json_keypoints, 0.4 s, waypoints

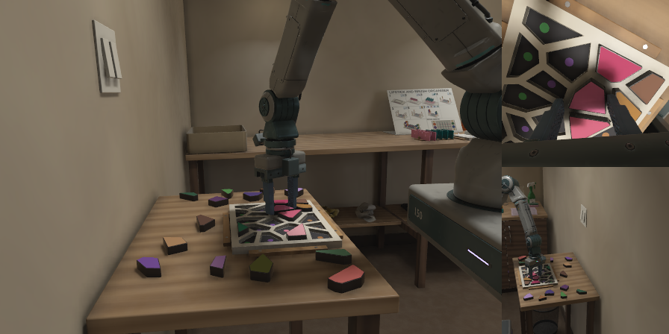R 434 -174 31, 0 1 -100, -81 -58 0, 55. Base. Camera 494 641 288, 1 -98 -20, -100 0 -3
{"arm": {"points": [433.9, -174.4, 151.1, 464.4, -151.9, 31.2, 403.1, -195.5, 31.1]}, "base": [0.0, 0.0, 0.000]}

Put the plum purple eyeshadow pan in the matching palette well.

{"arm": {"points": [434.2, -176.3, 164.1, 467.1, -152.1, 44.1, 400.7, -199.3, 44.0]}, "base": [-0.1, 0.0, 0.000]}
